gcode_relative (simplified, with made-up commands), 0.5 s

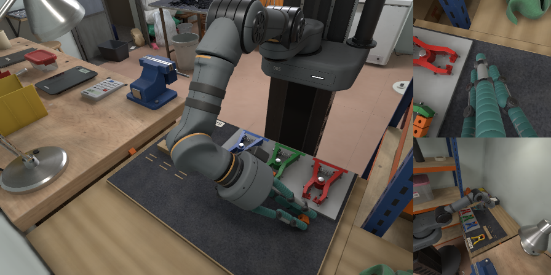R 557 228 37, -36 67 -64, 61 69 38, 21. Base. Camera 902 260 529, -59 -48 -65, -59 81 -7

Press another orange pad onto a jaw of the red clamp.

G91 G1 X0.1 Y0.0 Z-0.7 A0.1 B0.2 C-0.2 S36.1
